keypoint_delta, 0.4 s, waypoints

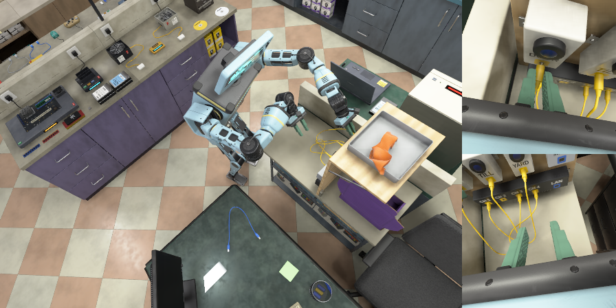R 197 1323 789, 45 75 -49, -74 1 -67, 34. L 467 1407 810, 45 75 -49, -74 1 -67, 11. Base. Camera 1677, -13 88 45, 99 14 0

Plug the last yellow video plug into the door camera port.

R501500499500501500500501500 L509499491510497507493498492 B500500500
